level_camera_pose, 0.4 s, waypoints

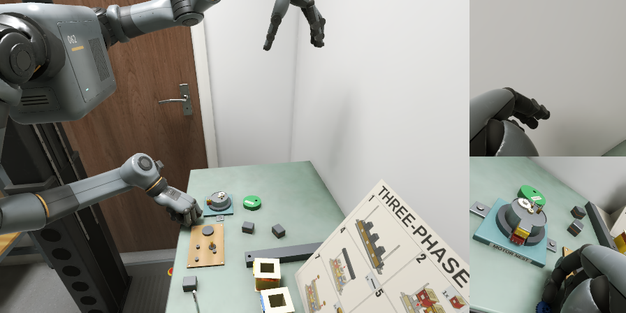R -180 550 584, 1 100 1, 97 0 -26, 5, tips 17 30 107, 25 58 109, 6 44 75, -13 41 67. L 130 65 632, 1 100 -1, -100 0 -8, 96, tips 17 13 122, 29 -106 123, 6 -107 125, -18 -107 121. Camera 550, -3 49 87, 100 6 0
R455638396501600501597500474005t500500500i500500500m500500500r500500500 L533516408501600499400500492096t500500500i500500500m500500500r500500500

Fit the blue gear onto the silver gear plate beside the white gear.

R456633397501600501597500474000t501503499i500496499m500500495r500500495
